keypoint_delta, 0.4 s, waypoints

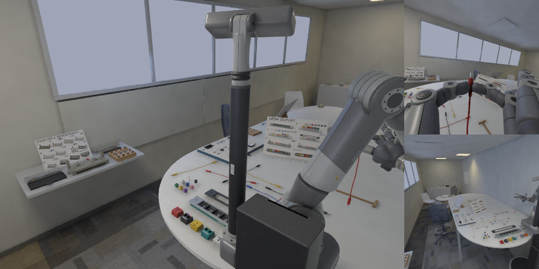R 616 357 907, -30 -16 94, 95 -9 28, 4, tips 0 -16 158, 30 107 171, 0 11 161, -30 94 177. Base. Camera 798, -1 35 94, 100 2 0

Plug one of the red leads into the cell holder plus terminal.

R500500500504499501496500499t500507495i500500500m500487492r500500500 B500500500
